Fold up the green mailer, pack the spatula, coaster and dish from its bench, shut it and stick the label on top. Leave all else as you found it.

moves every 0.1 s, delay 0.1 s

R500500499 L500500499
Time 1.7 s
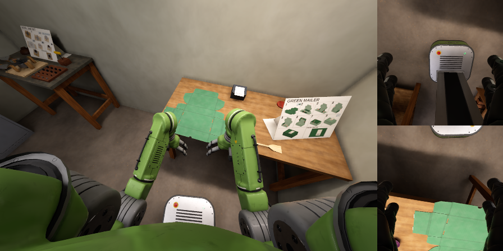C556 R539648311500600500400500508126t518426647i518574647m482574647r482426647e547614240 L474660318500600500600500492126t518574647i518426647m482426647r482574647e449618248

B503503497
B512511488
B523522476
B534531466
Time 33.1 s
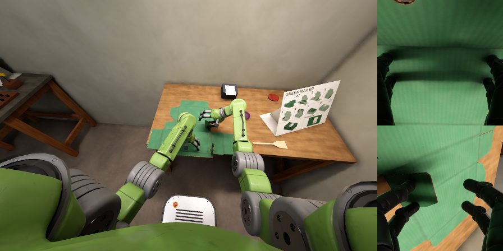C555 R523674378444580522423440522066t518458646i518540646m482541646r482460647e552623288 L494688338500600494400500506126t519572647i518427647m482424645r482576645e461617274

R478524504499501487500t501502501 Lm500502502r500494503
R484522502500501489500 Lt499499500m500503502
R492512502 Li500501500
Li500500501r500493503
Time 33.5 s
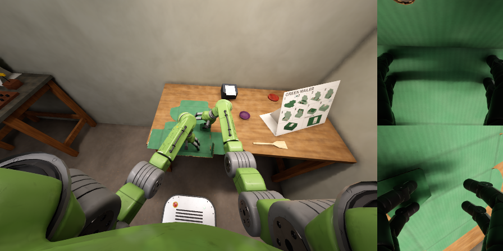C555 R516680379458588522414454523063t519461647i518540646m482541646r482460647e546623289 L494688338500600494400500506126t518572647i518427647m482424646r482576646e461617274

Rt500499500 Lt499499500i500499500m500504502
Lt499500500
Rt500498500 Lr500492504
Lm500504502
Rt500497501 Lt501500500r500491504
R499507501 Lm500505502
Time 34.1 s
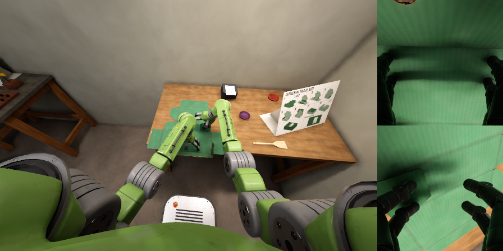C555 R515680379459588522414454523064t518461646i518540646m482541646r482460647e545623289 L494688338500600495400500506126t518573647i518426647m482425646r482576646e460617274

R505500501500500505500 Lr500490503
R517488501500500512500 Lt500501500
R528478502500500517500t501495500i500502500m500502500r500498500 L497516498
R535475501501499518500 L498516498m500506502r500490504
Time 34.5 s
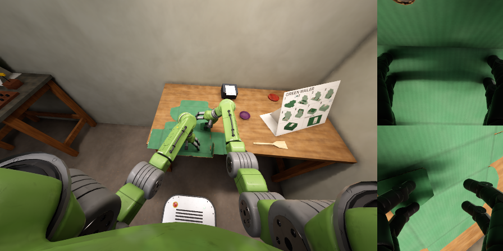C555 R518678378453586522417449523065t518459647i518540646m482541646r482460647e547623288 L494688338500600495400500506126t519573647i518426647m482424646r482576646e461617273

R537480499500500516500t500494500i500505500m500505500r500495500 Lr500490504
R536483499498502514500t500498500m500504500 Li500500499m500507503r500489504
R529489499494505512500t500497500i500506500m500505500r500494500 Lm500507503
R521494498490508511500r500496500 Lr500488505
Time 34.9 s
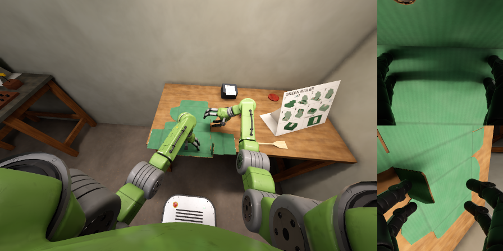C555 R533668378434572522433430525075t519454647i518545646m482545647r482455647e557621289 L494688338500600495400500506126t518574647i518426646m482424646r482576646e460617273

R514498498487510509500t500496500i500505500m500505500r500495500 Lm500508503
R510499498486511508500 Li500500501r500487505
R508499499485512507500t500496500i500505500m500505500r500495500
R507500499485512507500t500497500m500504500 Lm500509504r500486505
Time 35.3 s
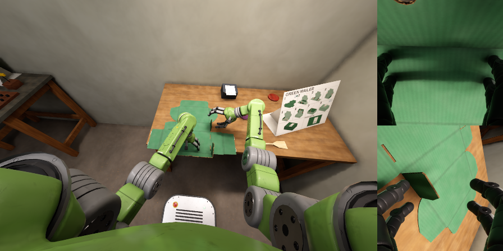C555 R539666376428567520447429546084t519450647i518550646m482550647r482450647e562618290 L494688338500600495400500506126t518574647i518426646m482425646r482576646e460617273

R507501499485511507500t500496500i500504500m500504500r500496500
R506502499485511507500t500496500i500504500m500504500r500496500
R504502500485511507500 Lr500485505
R503503500485511507500t500496500i500504500m500504500r500496500
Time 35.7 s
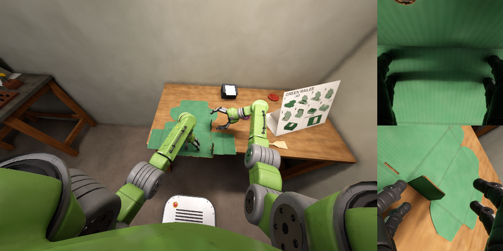C555 R542666375425563518463437568093t519445647i518554646m482554647r482445647e564616292 L494688338500600495400500506126t518574647i518426647m482425646r482576646e460617273

R501505500485510507500m500504500 Lm500510503
R500506500484510507500t500496500i500505500m500505500r500495500 Lr500484505
R499507501484510508500 Li500501500
R497508501484510508500t500496500i500505500m500504500r500495500 Lr500483505
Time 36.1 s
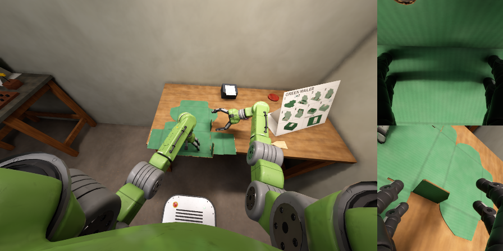C555 R542667374421559516481451585102t519441647i518559646m482559647r482441647e566614293 L494688338500600495400500506126t518574647i518426647m482425646r482576646e460617273

R496508501484509507500t500496500m500503500 Lm500511504
R495509501483509507500t500495500i500504500m500505500r500496500e502498507
R494509502484509507500i500503500r500497500 Lm500512504r500482505
R494510502484509507500t499496500i500505500m500505500r500495500
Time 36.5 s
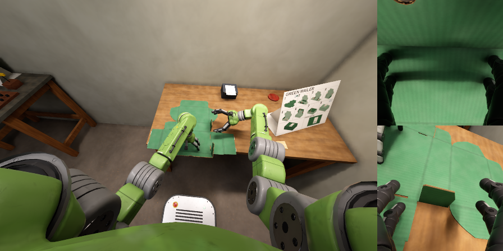C555 R540670374417554514497471596112t519436647i518563647m482564647r482436647e567611297 L494687338500600495400500506126t518574647i518426646m482425646r482576646e460616273

R494509502484509508500 Lr500481505
R493510501483509508500t500496500i500505500m500504500r500496500 Lm500513505r500481506
R491511501484509507500t500497500m500503500r500497500 Lr500480506
R487512502484509507500t500496500i500504500m500504500r500496500
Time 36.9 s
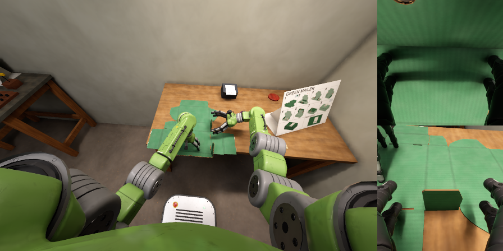C555 R538673374413548513512495599122t518431647i518569646m482569647r482431647e569610301 L494687338500600494400500506126t518574647i518426646m482424646r482576645e460616273

R482512501487507506500 Lm500514505r500480507
R477511499493504503500 Lr500479507
R479505494497502502500
R488494488497501504500 Lm500515505r500478507
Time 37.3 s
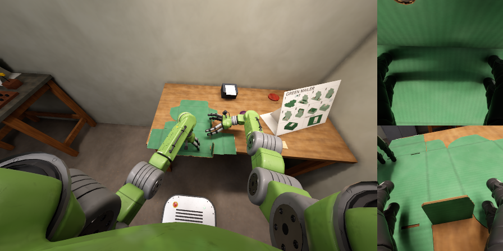C555 R531676373411544513519510598126t518428647i518572646m482572647r482428647e567610302 L494687338500600494400500506126t518574647i518426646m482425646r482576646e460616273

R497484485495501508500
R500479485494501511500
R500478483495501512500 Lm500516505r500477506
R500480480498501512500m500495502 Lr500477507
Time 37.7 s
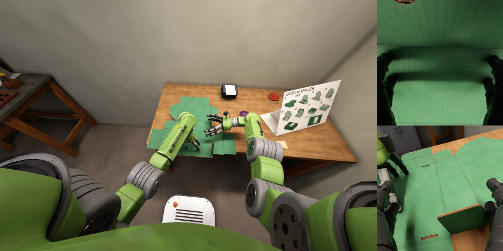C555 R528671367408536513520517596126t518428647i518572646m482576645r482428647e565611296 L494687338500600494400500506126t518574647i518426646m482425646r482576646e461616273

R500484475499500513500m500492503
R500489472500499513500m500489504 Lr500476507
R501494470499498512500m500487505 Lm500517506
R502499469499497511500m500486506 Lr500475507
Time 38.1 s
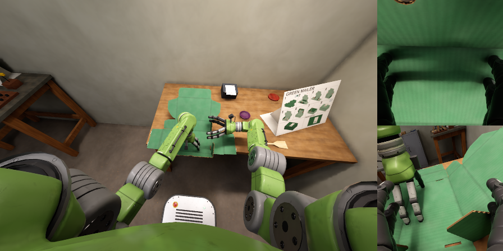C555 R529662357403519513517521596126t518428647i518572646m482579643r482428647e565613287 L494687338500600494400500506126t518574647i518426646m482425646r482576646e461616273

R501505469498497509500m500485506
R499510469497497506500m500486505 Lt500500499m500518506
R498512475499497503500m500489503 Lr500474507
R498513486502498502500
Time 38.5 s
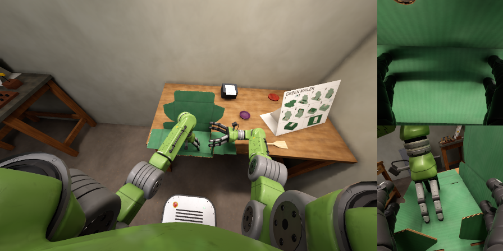C555 R529662344401509510512522597126t518428647i518572646m482568648r482428647e565616280 L494687338500600495400500506126t518574646i518426646m482425646r482576646e460616273

R499512495505499502500m500496501
R499513498506500502500m500499500 Lt500500501m500519506r500473507
R499510499504500502500m500503499
R499508500501500501500m500506499
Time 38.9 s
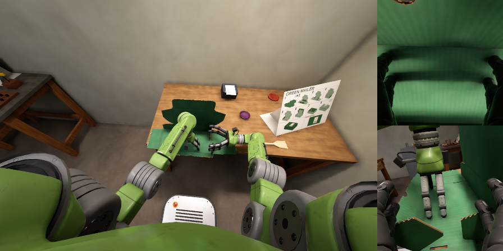C555 R529665341401506510511513599126t518428647i518572646m482562650r482428647e564619278 L494687338500600495400500506126t518574646i518426646m482425646r482576646e461616273

Rm500508498 Lm500520506r500472507
Rm500510497
Rm500511497
Rm500512496
R499505502m500513495 Lm500521506r500471507
Rm500513495
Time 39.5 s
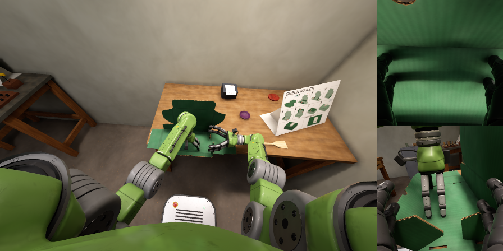C555 R529666341401505510511511599126t518428647i518572646m482565649r482428647e565619278 L494687338500600495400500506126t518574647i518426646m482425646r482575646e461616274

Rm500514494
Rt500501500i500498501m500506498r500501501 Lm500522506r500470507
R500506504t500504501i500493502m500499500r500506502
R500506505e500505502
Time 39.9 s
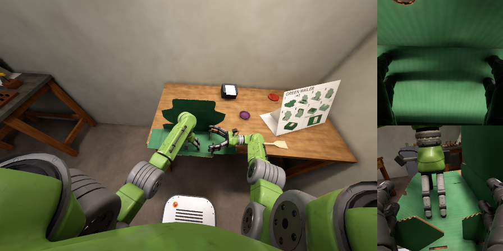C555 R529666341401505510511511599126t518429647i518572647m482567649r482428647e564619278 L494687338500600495400500506126t518574647i518426646m482425646r482575646e461616274

R500506505 Lm500523506
R499506505t500502500i500497501m500503499r500503500
R499506505r500502500 Lr500469507
R499506505t500501500m500504498r500502500
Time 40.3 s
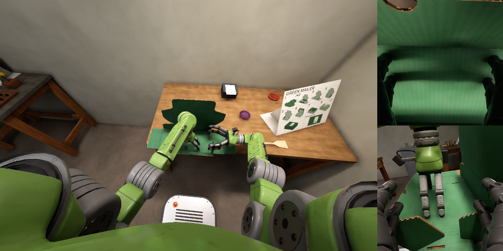C555 R529665342401505510511511599117t518433648i518565648m482559650r482434648e564620278 L494687338500600495400500506126t518574647i518426646m482425646r482575646e461616274

R499506505t500502500i500498500m500504498r500502500 Lm500523506
Rt500502500i500498500m500505498r500503500 Lm500524506
R499507504498500500500t500502500i500497500m500506498r500503500 Lr500468507
R499507505t500502500m500506498r500503500
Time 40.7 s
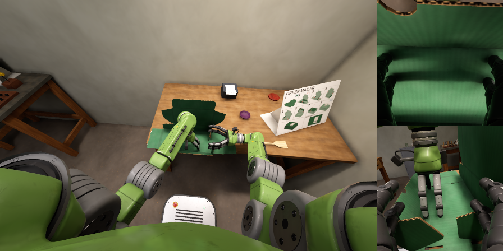C555 R529665343401505510511511599112t518435648i518563649m482555650r482436648e565619279 L494687338500600495400500506126t518574647i518426646m482425646r482575646e461616274

Rt500502500i500498499m500506498r500503500 Lt500500499
R500507505498499500500 Lm500525506
R500507505 Lr500467507
hold
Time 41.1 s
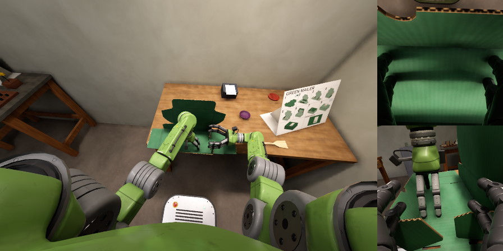C555 R530665344401506510511510599107t518437648i518560648m482550650r482438648e565619280 L494687338500600495400500506126t518574646i518426646m482425646r482575646e461616274

R499507504t500504500i500496500m500507498r500504500 Lt500500501
R499507505499500501500m500507498 Lm500525507
R500508505t500504499i500496500m500507498r500505500
R500508504499500500500t500503499i500496500m500506498r500505500 Lm500526507r500466507
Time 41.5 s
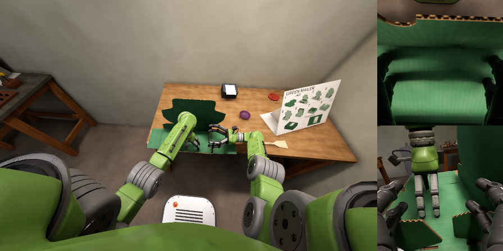C555 R529665345401505510511510599100t518441648i518557648m482547650r482441648e565619282 L494687338500600495400500506126t518574647i518426646m482425646r482575646e461616274

R500508504t500503499
R499508504500500500500t500504500i500496500m500506499r500505500
R499508504t500505500i500495500m500506499r500505500
R499509504500500500500t500505500i500495499m500505498r500506499 Lm500527507
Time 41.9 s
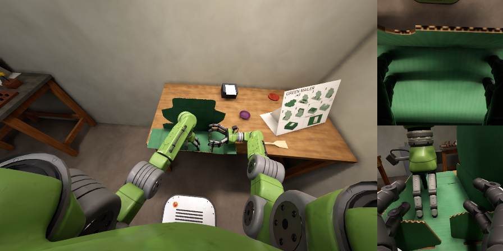C555 R530665346401505510511508599092t518445647i518553648m482544649r482446648e566620282 L494687338500600495400500506126t518574647i518426646m482425646r482575646e461616274

R500509504t500504499i500495499m500504498r500505499 Li500501501
R500509503501499500500t500505500i500495500m500504499r500506500 Lr500466507
R499510503501499500500t500506500i500494500m500504500r500506500
R499510503502500500500t500506500i500494500m500503500r500506500 Lm500528508r500465507
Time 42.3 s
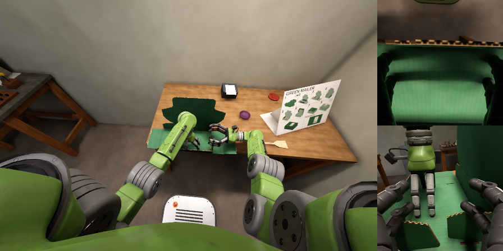C555 R530665347401505510510506599079t518451647i518547647m482539647r482453647e566620283 L494687338500600495400500506126t518574647i518426647m482425646r482575646e461616274

R499510502502500500500t500505499i500494499m500502499r500505499
R499510502502500500500t500505499i500494499m500501499r500504499
R499511502502500500500t500506500i500493499m500500499r500504499 Lt500500499m500528507
R499511502502500500500t500506500i500493500m500499500r500504500
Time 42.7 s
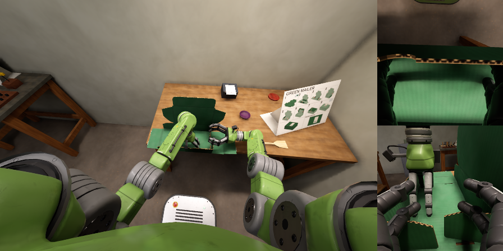C555 R530666348401506511511502599065t518458646i518540646m482534646r482463646e566620284 L494686338500600495400500506126t518574647i518426647m482425647r482575646e461616274

R499511500t500506500i500494500m500500501r500503500
R499511500t500506500i500494500m500500501r500502500
R499512500t500506500i500494499m500499500r500502500 Lt500500501m500529507r500464507
R498511500500499500500t500505500i500494500m500499500r500501500 Li500501500
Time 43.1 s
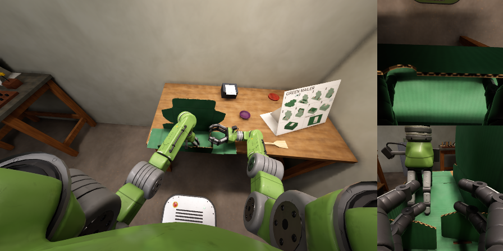C555 R530667349401506511511500599050t518466646i518532646m482528646r482470646e566621284 L494686338500600495400500506126t518574646i518426647m482425647r482575646e461616274

Rt500505500i500495500m500499500r500502500 Lm500529506
Rt500504500i500495500m500499500r500503500
Rt500504500m500498500r500504500
R498511499500500501500t500503500i500496500m500498500r500504500 Li500499500
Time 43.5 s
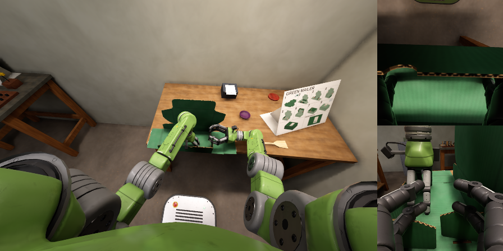C555 R530667349401506511511500599039t518471646i518527646m482526646r482472646e566621285 L494686339500600495400500506126t518574647i518426647m482426647r482575646e461616274

Rt500500501i500502501m500502501r500500501
Rm500503501r500500501 Lr500463507
L497511499
R498512500m500504501 L497500501t500499500
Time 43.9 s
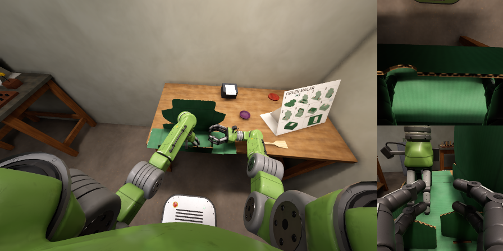C555 R530667349401506511511500599038t518473647i518527647m482526646r482471647e566621284 L494686339500600495400500506126t518574647i518426647m482426647r482574647e461616274

R498513499r500502500e500507500 L493491506497499499500t500498501i500504501m500509503r500489503
Re500508500 L487484514500497497500t500495501i500507502m500499500r500502499
Rm500507501 L479480521503495496500i500507502m500489497r500514497
Rr500504500 L473480523503492496500
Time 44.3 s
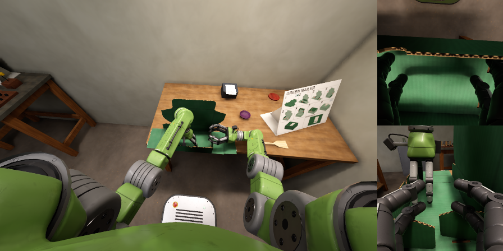C555 R530666349401506511511500599039t518473647i518527647m482524646r482470647e566621283 L490680341502600495400502504124t518570648i518430648m482439651r482559651e460614274

Rm500508501r500505500 L471485520501488496500t500501498i500498498m500492496r500508496
Rm500509501r500505499 L471489515497485495500t500498499i500500498m500497498r500503497e490496506
Rr500506499 L472493509494483495500t500496499m500500498e490498507
Rm500510501 L473494507493482496500i500503499m500503499r500499499e491497508
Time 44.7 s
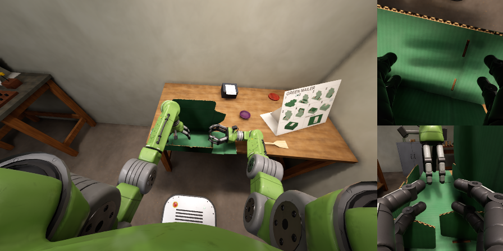C555 R530666349401506511511500599039t518473647i518527647m482525646r482471647e566621283 L479674348510599496401509486120t518568647i518432647m482432647r482567647e456612276

L474495506493481496500t500497500i500504500m500503500r500497500
Rm500510501r500506499 L475496507493482496500t500497501i500504501m500503501r500496501
L475496507493482496500t500496501i500504501m500504501r500495501
Rm500511501 L475497506493482496500t500498500i500502500m500502500r500497500e490495508
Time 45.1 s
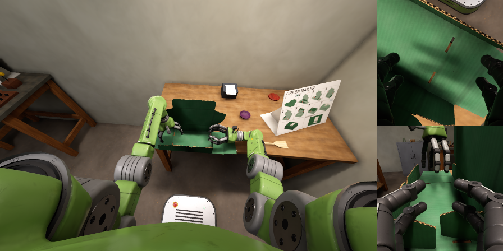C555 R530667349401506511511500599039t518473647i518527647m482525647r482472647e566621283 L468672349518598490409513460112t518564647i518436647m482436647r482564647e452610279

L476498506493482496500t500498499i500503499m500503499r500497499e489497508
L476499506493482496500i500499499m500499499r500501499
Rm500511501 L477499506493482496500t500498501i500504501m500504501r500496501
Rm500512501 L477499506493482496500t500499500i500501500m500501500r500498500
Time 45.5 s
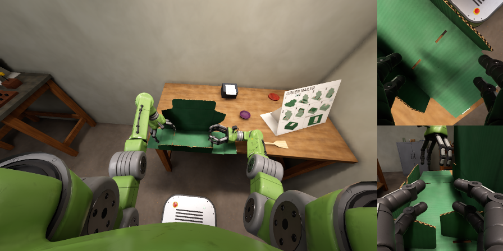C555 R530667348401506511511500599039t518473647i518527647m482526647r482472646e566621283 L458670351527595487424513437106t518561647i518438647m482439647r482561647e447608283

L477499506493482496500t500496500i500504500m500504500r500496500
Re501503503 L477499506494482496500e487501507
L478500505494482496500i500503499m500503499r500497499
Rm500513501 L478501503493482496500t500498500i500503500m500503500
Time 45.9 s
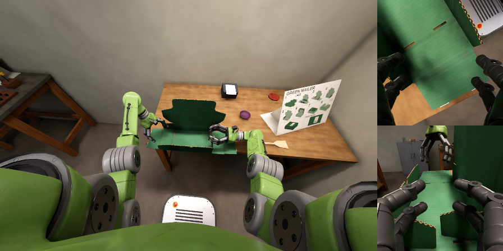C555 R530666348401506512512500599039t518473647i518527647m482526647r482472646e566621283 L449669352537592487444511418099t518557647i518442647m482443647r482557647e442606286

L481504496493483496500t500498500i500504500m500504500r500496500e489499499
Re501503503 L485510486493485497500t500497500i500504500m500504500e493508489
L489514477493488498500t500497500i500504500m500504500r500495500e497510482
L493515474493489499500t500497500i500504500m500504500e500508480
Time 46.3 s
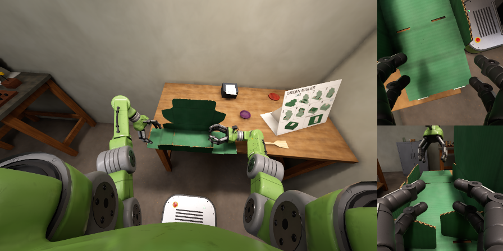C555 R531666348401506511511500599039t518473647i518527647m482527647r482472646e567621283 L442670349544589488462506407093t518555647i518446647m482446647r482554647e438606285

L498515476493490499500t500497500i500505500m500505500r500495500e502507481
Rm500513501 L504514481493491499500t500497500i500505500m500505500r500496500e503510485
L510512487493491499500t500492500i500505500m500505500r500495500e504509489
L516510493493491499500t500497500i500505500m500505500r500495500e505505493
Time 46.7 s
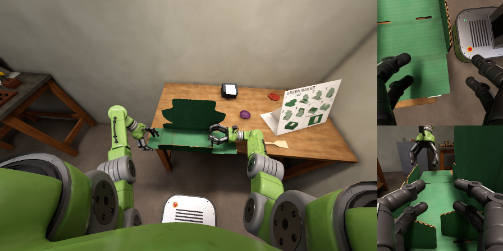C555 R530666349401506511511500599039t518473647i518527647m482527647r482473646e567620284 L441675338548587486478497402083t518551647i518452647m482452647r482548647e439610277

L519508497493491498500t500493500i500505500m500505500r500495500e505501495
Rr500504500 L520508498493491498500t500499500i500505500m500505500r500495500e505501496
L517507506495492499500t500498500
Rm500513501 L511505520499496499500t500497500
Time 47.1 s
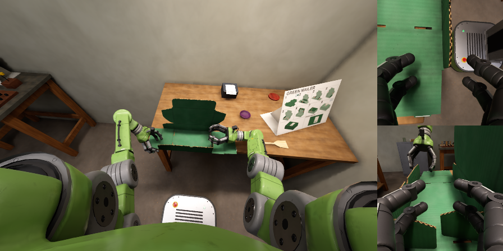C555 R530666348401506511511500599039t518473647i518527647m482527647r482473646e567620283 L449679335552584485491488401071t518545647i518457647m482458647r482542646e441611274

L507502532t500496500
L508502535502500499500i500505500m500505500r500495500
L513501531503500499500t500500499i500501500m500501500r500499500
L520501526503499499500t500496500i500505500m500505500r500495500
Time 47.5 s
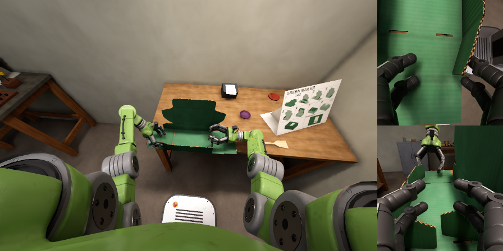C555 R531666348401506511511500599039t518473647i518527647m482528647r482473647e567620283 L453679347553584487493489401066t518542647i518460647m482461647r482539646e440612282

L526500520503499499500t500497500i500499500m500499500r500502500
Rr500503500 L530500513503500499500
L532501505503500499500
L532502497503499499500r500501500
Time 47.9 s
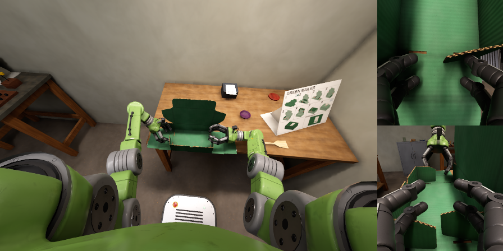C555 R531666348401506511511500599039t518473647i518527647m482528647r482472647e567620283 L463679353554583490492493401064t518541647i518461647m482461647r482540647e442612286

Rr500504499 L525504495503499498500t501498500
L510505498
L489504504502499499500
L470503507503499499500
